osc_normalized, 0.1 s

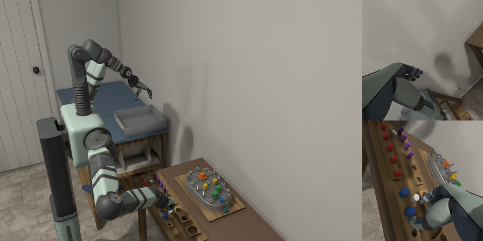R 312 -321 50, -1 0 -100, 87 50 0, 20, tips 13 16 105, 13 62 105, 5 36 62, -8 34 55. L 462 332 347, 0 0 -100, -100 0 0, 81, tips 13 10 103, 18 -89 104, 3 -89 105, -11 -90 102. Base. Camera -140 -1277 1108, 42 78 -47, 89 -46 3

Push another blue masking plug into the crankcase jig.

[0.000, -0.002, -0.043, 0.000, 0.000, 0.000, 0.54, -0.001, 0.013, 0.000, 0.000, 0.000, 0.000, 0.000, 0.000, 0.000, 0.000, 0.000, 0.000, 0.000, 0.000, 0.000, 0.000, 0.000, 0.000, -1.00, 0.000, 0.000, 0.000, 0.000, 0.000, 0.000, 0.000, 0.000, 0.000, 0.000, 0.000, 0.000, 0.000, 0.000, 0.000]
